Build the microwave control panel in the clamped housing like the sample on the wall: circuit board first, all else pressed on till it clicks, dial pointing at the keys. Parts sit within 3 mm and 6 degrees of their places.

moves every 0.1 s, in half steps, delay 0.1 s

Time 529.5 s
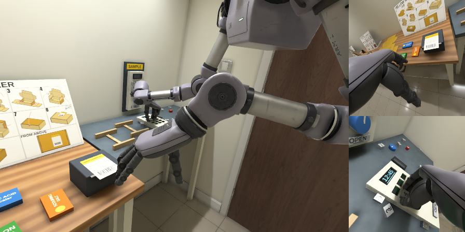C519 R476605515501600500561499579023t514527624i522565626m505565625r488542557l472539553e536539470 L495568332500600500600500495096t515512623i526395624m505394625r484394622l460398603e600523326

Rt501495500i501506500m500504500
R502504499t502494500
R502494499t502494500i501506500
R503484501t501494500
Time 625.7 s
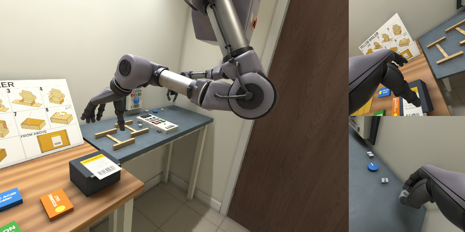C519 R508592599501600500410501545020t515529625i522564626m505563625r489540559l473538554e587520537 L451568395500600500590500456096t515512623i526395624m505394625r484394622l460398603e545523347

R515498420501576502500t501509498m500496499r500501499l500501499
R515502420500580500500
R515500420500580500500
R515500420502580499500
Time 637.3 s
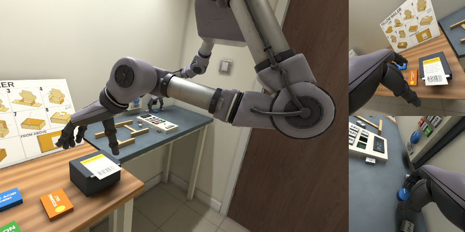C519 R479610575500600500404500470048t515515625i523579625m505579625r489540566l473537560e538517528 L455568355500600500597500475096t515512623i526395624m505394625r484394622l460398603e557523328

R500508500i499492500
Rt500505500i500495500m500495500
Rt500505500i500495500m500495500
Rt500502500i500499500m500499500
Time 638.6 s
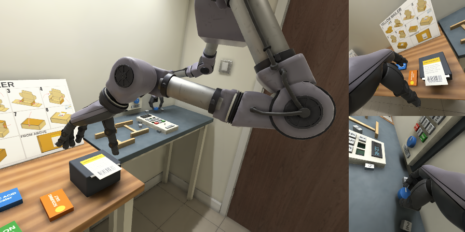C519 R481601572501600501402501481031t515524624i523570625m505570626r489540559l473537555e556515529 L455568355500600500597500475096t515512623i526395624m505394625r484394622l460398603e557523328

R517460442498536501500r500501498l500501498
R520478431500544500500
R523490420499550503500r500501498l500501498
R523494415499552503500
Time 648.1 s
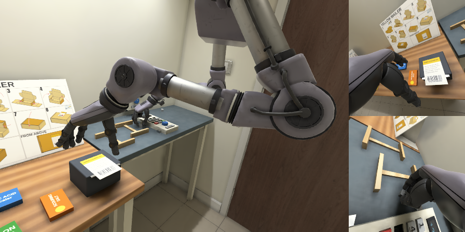C519 R464609500500600500406500466016t515530624i522561625m505562625r489540566l473538560e557539480 L455568355500600500597500475096t515512623i526395624m505394625r484394622l460398603e557523328

Rt500505499r500500499l500500499
R500498500t500508498i500498499m500498499r500500497l500500497
R500480500500502500500
R504462507500506500500i500496499m500497499r500500497
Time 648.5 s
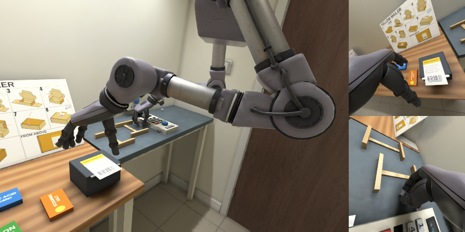C519 R464609500500600500406500466015t515532624i522562625m505561625r489540565l473538558e557539480 L455568355500600500597500475096t515512623i526395624m505394625r484394622l460398603e557523328

R517450527500526500500t501507498m500496499r500500497l500500498
R529450550500548500500r500500497l500500498
R539470570500566500500r500500497l500500498
R545490582500580500500r500500497l500500498
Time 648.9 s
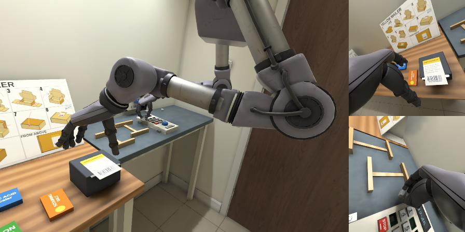C519 R468599508500600500400500491014t515532624i522561625m505561625r489540561l473538556e565537483 L455568355500600500597500475096t515512623i526395624m505394625r484394622l460398603e557523328

R550500587500586500500
R547504586503584501500
R535508567503566501500r500501499l500501498
R524510546503546501500
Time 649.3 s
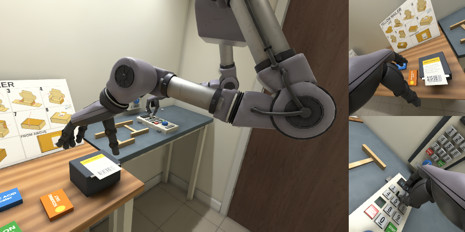C519 R478598525500600499413500549014t515532624i522561625m505561625r489540559l473538554e574533486 L455568355500600500597500475096t515512623i526395624m505394625r484394622l460398603e557523328

R515512524502524499500
R506514508502508499500r500501499l500501499
R500510500
R500506500
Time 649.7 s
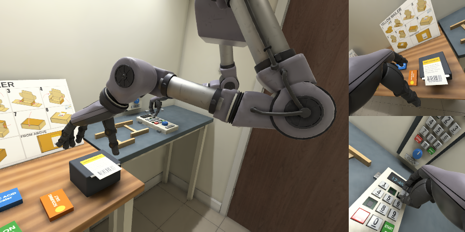C519 R481601530500600500422500562014t515532624i522561625m505561625r488541558l472539552e574533487 L455568355500600500597500475096t515512623i526395624m505394625r484394622l460398603e557523328

R500504500
hold
hold
hold
R498504501501498497500
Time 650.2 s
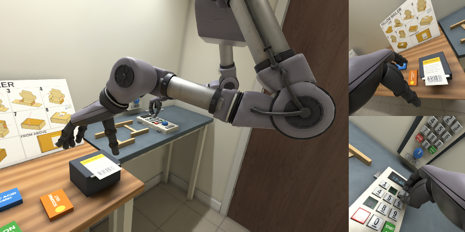C519 R481602530500600500422500562014t515532624i522561625m505561625r488542557l472539552e574533486 L455568355500600500597500475096t515512623i526395624m505394625r484394622l460398603e557523328

R498508501501496497500t501505499i500497499m500497499
R498508501t500502500i500499500m500499500
R500510500t500499500i500501500m500501500
R500510500
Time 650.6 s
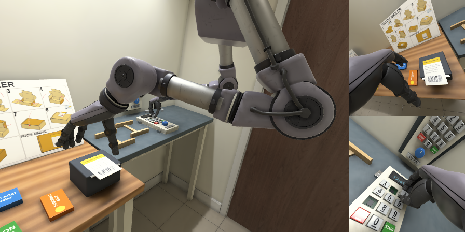C519 R480603530501600501421500561015t515531624i522561625m505561625r488542557l472539552e573534486 L455568355500600500597500475096t515512623i526395624m505394625r484394622l460398603e557523328

R500508500t500499500i500501500m500501500
Ri500501500m500501500
Rt500497500i500503500m500503500
Ri500503500m500503500
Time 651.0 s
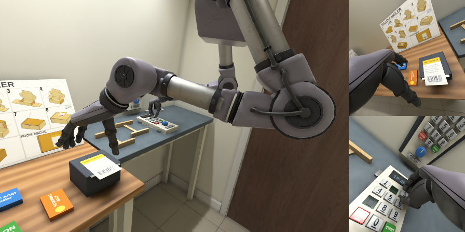C519 R480604530501600501421500561017t515530624i522563626m505562625r488542557l472539552e572534486 L455568355500600500597500475096t515512623i526395624m505394625r484394622l460398603e557523328

Rt500496500i500503500
R502498499
R502492499m500501500
R500492500i500501500m500501500r500500501l500500501
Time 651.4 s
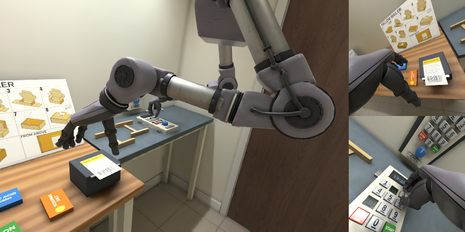C519 R480604530501600500421501561023t515528624i522566626m505565625r488542557l472539552e572534486 L455568355500600500597500475096t515512623i526395624m505394625r484394622l460398603e557523328

Rt500501500r500499505l500499504
Rr500498506l500498505
Rr500499506l500498505
R498500501501500502500r500499504l500499504
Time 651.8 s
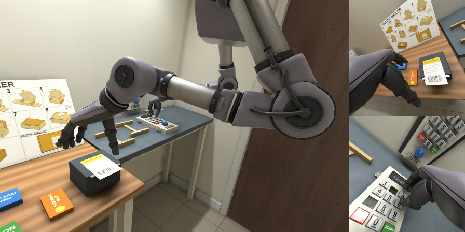C519 R480603530501600501421500561025t515527624i522567626m505566625r489541561l473538555e573534486 L455568355500600500597500475096t515512623i526395624m505394625r484394622l460398603e557523328

R488500511503500505500r500500503
R480502517505500509500
R485506515504500507500l500500501
R496512505502500504500
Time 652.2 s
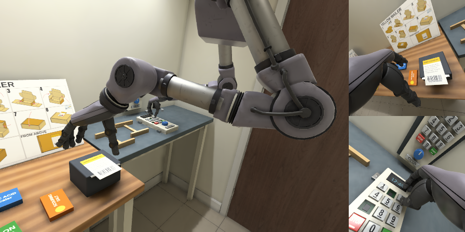C519 R478603532497600502421496561024t515527624i522567626m505566625r489540566l473537559e572534487 L455568355500600500597500475096t515512623i526395624m505394625r484394622l460398603e557523328

R500516500
R502520499
R504520498
hold
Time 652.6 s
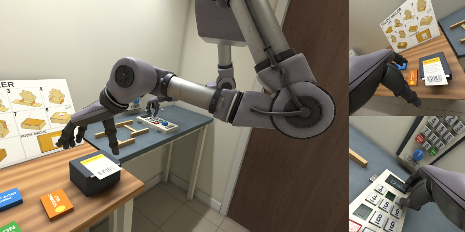C519 R477604533496600503421495560026t515525624i522567626m505566625r489540566l473537559e571534487 L455569356500600500597500475096t515512623i526395624m505394625r484394622l460398603e557523328

Rt500503501
hold
R505516497
R506504499t500503500
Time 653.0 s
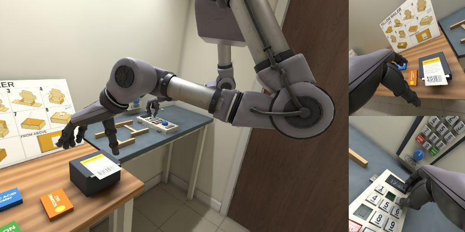C519 R477603533496600502420496560025t515526625i522567626m505566625r489540566l473537559e570534487 L455569356500600500597500475096t515512623i526395624m505394625r484394622l460398603e557523328

R504490503t500502500i500501500m500502500
R503478510503502501500t500496500i500504500m500505500
R504474520501506502500t500494500i500505500m500506500
R513484550500516500500m500504500
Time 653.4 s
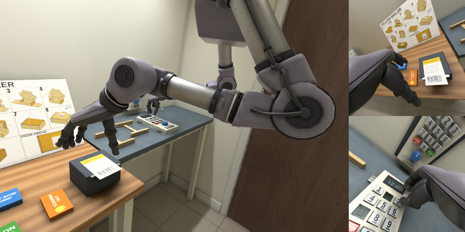C519 R477600534496600503421495562027t515527625i522569626m505569625r489540566l473537559e572534488 L455568355500600500597500475096t515512623i526395624m505394625r484394622l460398603e557523328

R520490585499526498500
R525494609499532498500
R527498617499536498500
R529500620499538498500t500499500
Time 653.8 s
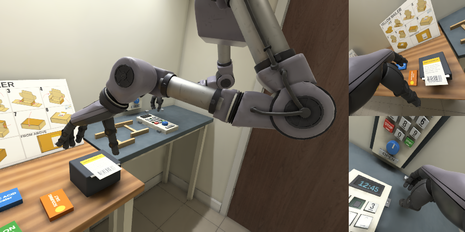C519 R483599556498600502438497578034t515522625i523572626m505572626r489540566l473537560e571528504 L455568355500600500597500475096t515512623i526395624m505394625r484394622l460398603e557523328

R527500619497536499500
R527506621496536497500
R526514610498534496500
R522522585501528497500
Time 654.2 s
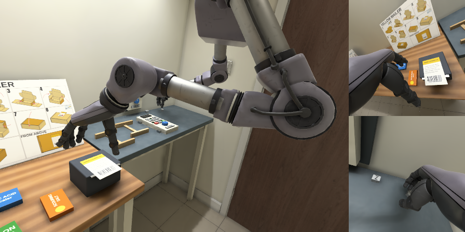C519 R489600582499600500461500592035t515522625i523572626m505572626r489540566l473537560e563524516 L455568355500600500597500475096t515512623i526395624m505394625r484394622l460398603e557523328

R515526555502518499500
R507522526500510500500
R501516506
R499510498502500499500
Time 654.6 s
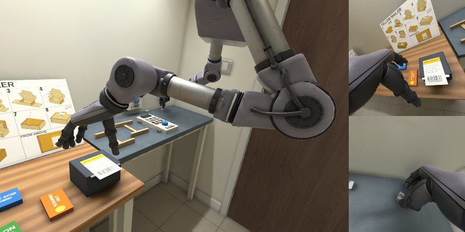C519 R491604590499600499469500595035t515522625i523572626m505572626r489540566l473537560e557525517 L455568355500600500597500475096t515512623i526395624m505394625r484394622l460398603e557523328

R499506498
R500504500
hold
hold
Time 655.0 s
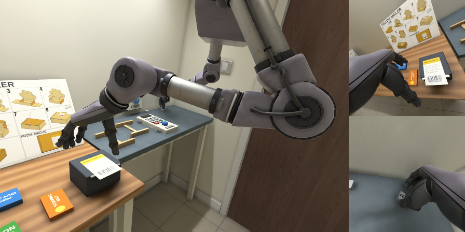C519 R491605589500600500469500595035t515522625i523572626m505572626r489540566l473537560e556526516 L455568355500600500597500475096t515512623i526395624m505394625r484394622l460398603e557523328

hold
R499506498500498500500
R500512500
R500516500
R500516500t500503500i500497500m500498500
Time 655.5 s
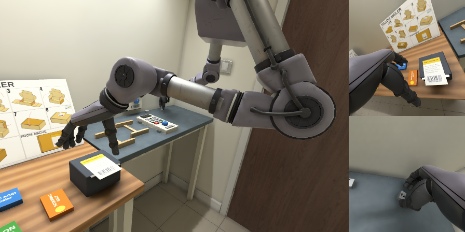C519 R491607589500600500468500595035t515522625i523572626m505572626r489540566l473537560e555526515 L455568355500600500597500475096t515512623i526395624m505394625r484394622l460398603e557523328

R500512500t500506500i499494500m500495500
R502508499t500506500m500495500
Rt500506500i499494500m500494500
Rt500506500i499494500m500494500
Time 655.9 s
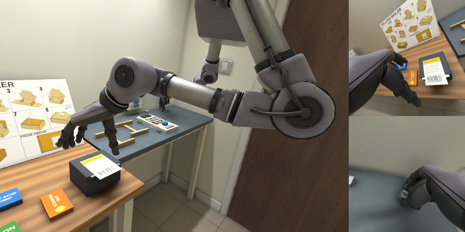C519 R491609589500600500468500595026t515526625i522567626m505568626r489540566l473537560e553527515 L455568355500600500597500475096t515512623i526395624m505394625r484394622l460398603e557523328

Rt500501500i500498500m500499500
Rt501505498i500497499m500499499r500500499l500500499
R500498500t501508497i500497498m500498498r500500497l500500497
R499482498
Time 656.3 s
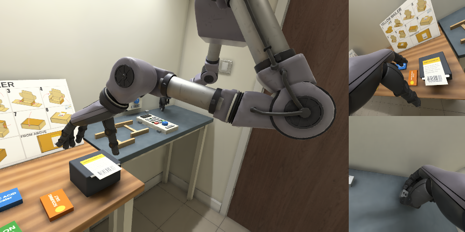C519 R491609589500600500468500595022t515528625i522564626m505565626r489540566l473537559e553527515 L455568355500600500597500475096t515512623i526395624m505394625r484394622l460398603e557523328

R498464492500502500500t501508498i500495499m500496499r500500497
R493448470500514500500r500500497l500500498
R486444439500528500500l500500498
R478464407500540500500m500496499r500500497l500500498
